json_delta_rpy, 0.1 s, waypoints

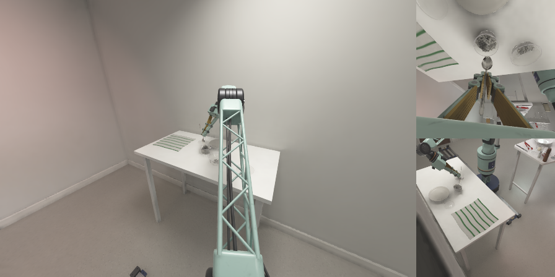R 543 -733 1090, 24 59 -77, -91 40 2, 6. Base. Camera 26 129 1474, 45 -80 -39, -87 -49 0

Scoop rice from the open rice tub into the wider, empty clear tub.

{"arm": {"position": {"x": 4.5, "y": -2.9, "z": -0.9}, "rotation": {"roll": 0.4, "pitch": -0.9, "yaw": -0.4}, "grip": 0.00}, "base": {"forward": 0.5, "left": -0.1, "turn_left": 0.0}}
